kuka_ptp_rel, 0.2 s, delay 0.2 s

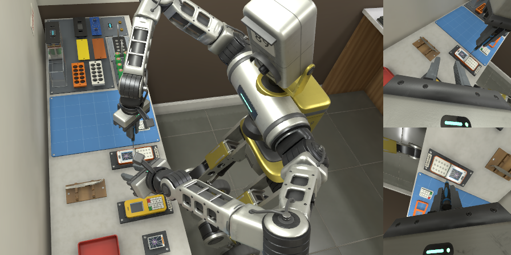R joints 123 27 -127 106 -64 65 120, 418 -114 114, 0 0 -100, 84 55 0, 16. L joints 120 41 -132 118 -92 12 -163, 461 42 139, 37 -67 -64, -88 -48 0, 34. Torso joints 349. Base. Camera 572 534 1006, -30 -54 -78, -93 34 12

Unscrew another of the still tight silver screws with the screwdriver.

R: PTP_REL {A1 1.16, A2 -1.30, A3 -1.63, A4 -0.35, A5 2.03, A6 -0.92, A7 12.10}
R: GRIP(0.3)
L: PTP_REL {A1 -0.07, A2 -0.09, A3 0.01, A4 -0.07, A5 -0.05, A6 -0.01, A7 0.06}
